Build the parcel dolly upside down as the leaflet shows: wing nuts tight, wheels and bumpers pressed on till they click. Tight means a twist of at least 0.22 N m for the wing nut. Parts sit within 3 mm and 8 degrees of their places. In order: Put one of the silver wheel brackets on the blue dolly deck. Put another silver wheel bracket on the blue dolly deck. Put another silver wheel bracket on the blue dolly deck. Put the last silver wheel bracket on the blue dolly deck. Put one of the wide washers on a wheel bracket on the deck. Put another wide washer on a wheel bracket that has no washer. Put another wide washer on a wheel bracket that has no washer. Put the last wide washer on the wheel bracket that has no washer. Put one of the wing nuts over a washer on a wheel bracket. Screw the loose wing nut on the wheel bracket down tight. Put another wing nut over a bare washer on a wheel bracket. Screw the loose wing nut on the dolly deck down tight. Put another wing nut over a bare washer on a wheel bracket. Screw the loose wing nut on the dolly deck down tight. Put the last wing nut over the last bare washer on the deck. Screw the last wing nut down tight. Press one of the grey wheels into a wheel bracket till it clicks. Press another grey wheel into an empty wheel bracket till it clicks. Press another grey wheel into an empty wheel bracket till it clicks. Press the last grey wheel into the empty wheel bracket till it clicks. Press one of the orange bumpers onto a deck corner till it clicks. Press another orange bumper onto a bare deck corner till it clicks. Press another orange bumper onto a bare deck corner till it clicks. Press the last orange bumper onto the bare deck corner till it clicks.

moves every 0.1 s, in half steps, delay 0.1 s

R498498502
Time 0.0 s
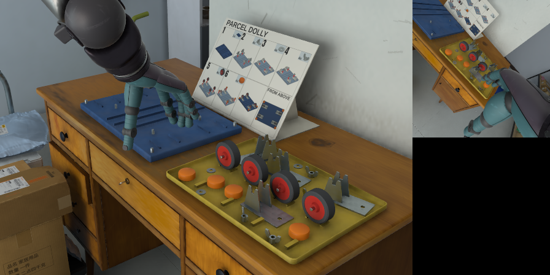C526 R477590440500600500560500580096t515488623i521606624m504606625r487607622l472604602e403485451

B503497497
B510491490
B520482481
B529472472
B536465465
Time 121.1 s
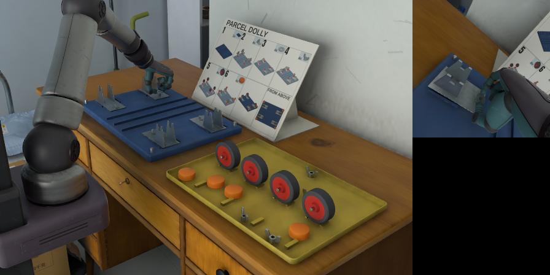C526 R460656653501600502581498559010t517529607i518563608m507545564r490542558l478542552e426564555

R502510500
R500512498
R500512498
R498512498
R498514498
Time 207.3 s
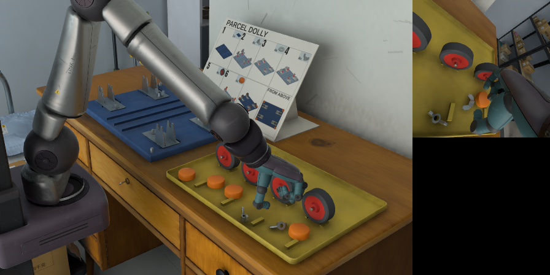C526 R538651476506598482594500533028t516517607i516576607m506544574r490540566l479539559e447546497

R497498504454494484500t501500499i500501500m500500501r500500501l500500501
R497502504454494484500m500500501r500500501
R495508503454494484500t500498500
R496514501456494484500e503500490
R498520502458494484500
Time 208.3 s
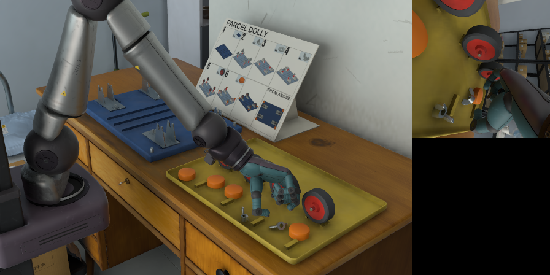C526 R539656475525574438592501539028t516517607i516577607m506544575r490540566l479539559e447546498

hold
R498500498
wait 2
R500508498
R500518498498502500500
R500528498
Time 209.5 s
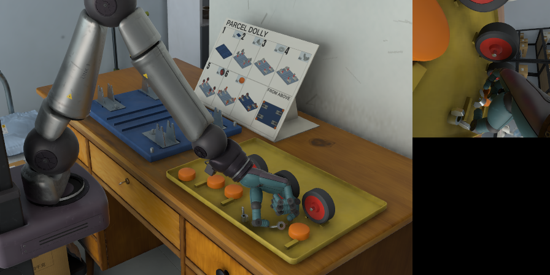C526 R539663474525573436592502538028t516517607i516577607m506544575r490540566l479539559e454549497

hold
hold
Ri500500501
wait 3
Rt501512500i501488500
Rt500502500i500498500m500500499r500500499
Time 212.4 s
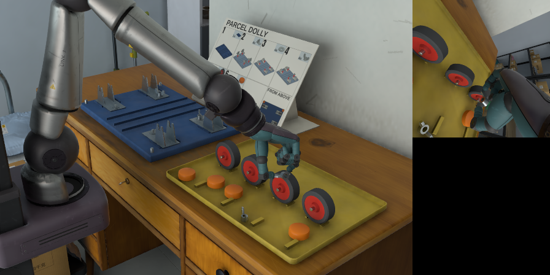C526 R540640489521593470582500557023t517521606i517573608m506544567r490542560l478540554e437543504

R507484551537474525500t500504499r500500499l500500499
R507488551537474525500i500496499m500500498r500501498l500501499
R509492552535474527500l500501499
R507496551534476529500t500505499i500495498m500500498r500501498l500501499
R509498554534476531500l500500499
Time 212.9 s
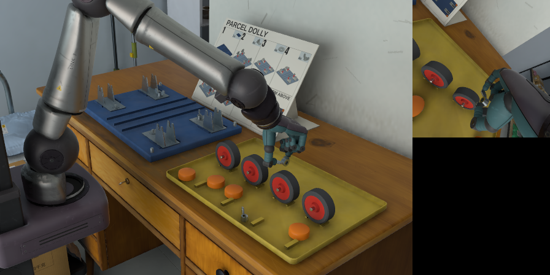C526 R542637500507600496571497570023t517521607i517573608m506544565r490543558l478541553e445545504

R509500554532476531500m500501498l500500499
R509502554532474533500r499500499
R509504552530474532500t500503499i501496499
R509508554530474534500t500504499m500500501l501500500
R509512554528476534500t500505499i501495499
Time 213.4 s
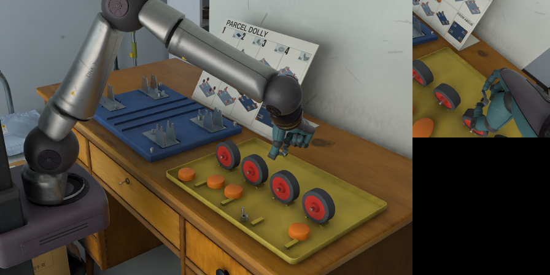C526 R543638512484597517559496581023t517521607i517573608m506545563r489543556l478542552e460552503

R509518556525476536500t500503499i500497499
R509522556525476536500t500502499m500499501r500500501l501499501
R511530556523476537500m500499502r500499502l501499502
R511538556523474537500m500499503r500499503
R509554556521476539500l500500502e587602502
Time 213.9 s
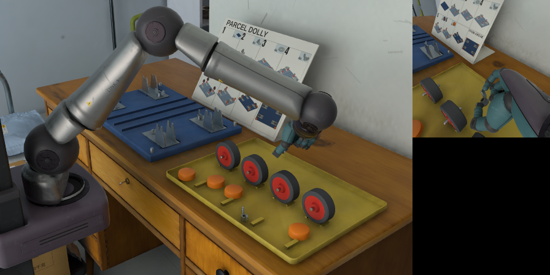C526 R544642524458586528546494589023t517521606i516573608m506544565r490542558l479541553e476564502

R507574553519476537500e584614505
R506584545516480530500
R504584531511486522500
R500570516
R497550508
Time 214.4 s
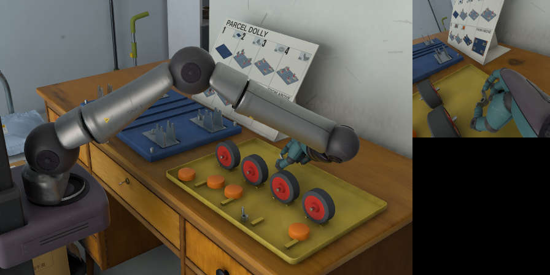C526 R545656533436571529534493594023t517521606i516573608m506544567r490542560l478541554e491585502

R497530504
R498518502
R498510500500500500500t500501500i500499500
R498504500t499500500i500499500
Rt500498500i500502500
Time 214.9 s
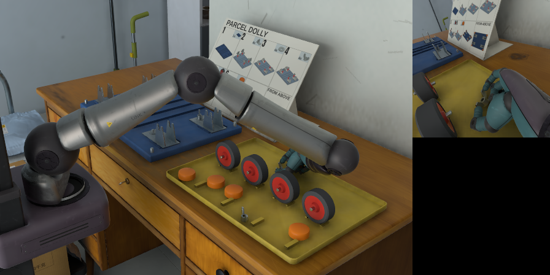C526 R545661534435570529534492594023t517521606i516573608m506544567r490542560l478541554e494590502

Rt498496501i499505500
Rt499495501
Rt500497500m500500503r500499503l500499502
Rm500500505r500498503l501498503
Rm500500505r501498503l501499504
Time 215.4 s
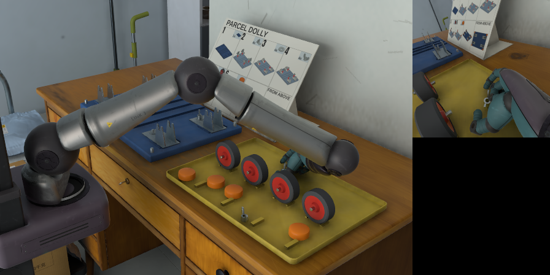C526 R545662534435570529534492594030t516516607i516578608m506544569r490541561l478540556e494590502

Rm500500504r500500502
Rr500500502
Rr500500502l500500501
Rr500500502
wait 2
R498484500
R498468500
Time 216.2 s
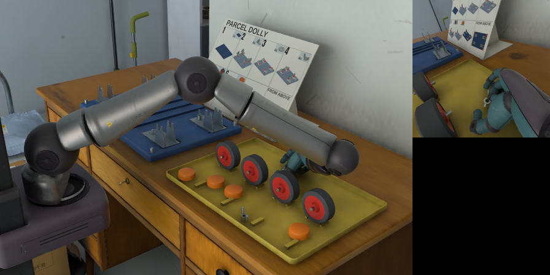C526 R545662534435570529534492594030t516516607i516578608m506544574r490540566l478539559e494590502

R498456500
R498456500
R498468500
hold
hold
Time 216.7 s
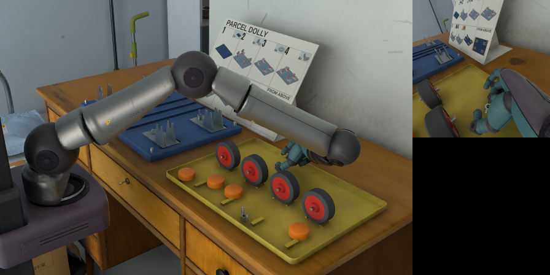C526 R545655534435570529534492594030t516516607i516578608m506544574r490540566l478539559e492587501

R498496500
hold
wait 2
Rt500498504i499503505
Rt503491512i499512513
Rt500482516i499521515
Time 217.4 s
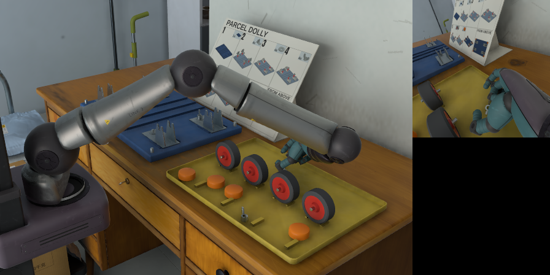C526 R545654534435570529534492594033t516515610i515581612m506544574r490540566l478539559e492586501

Rt497478511i501522508
Rt498483504i501512502
Rt500490500i501505500
Rt500496499i500501500
hold
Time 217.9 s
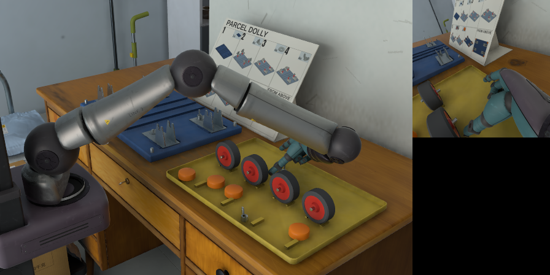C526 R545654534435570529534492594072t516488623i515606624m506544574r490540566l478539559e492586501

R498494500t499507501i500495501
R498474500500502498500t500515501i500488501
R498450500499506496500t500514501i500488500
R496426497495516491500i500491499e462438509
R497416495492526485500i500490500
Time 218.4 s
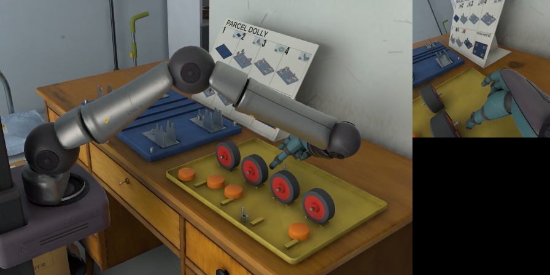C526 R545650534436571530535492593049t515503627i515591625m506544574r490540566l478539559e491584501

R495420495489534480500t500503498i500487500
R495436493487538476500t500511500i500488500
R495452493485540476500t500512500i500488500
R495464493483542477500t500511500i500488500
R495472493481542477500t500509500i500488500
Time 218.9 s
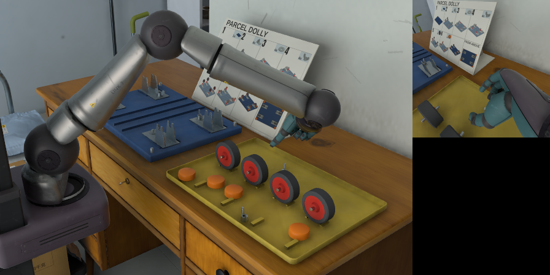C526 R545637533455581537555493583029t515514624i515573626m506544574r490540566l478539559e478567504

R495476495479542479500t500509500i500495500
R495482495479542479500t500510500i500496500
R497486495476542481500t500502499i500496499
R497488495476542483500t501512497i502484495m500500498r500500498l501500499
R496490497476542485500t500504500i499500500m500500501r500501500l501500500
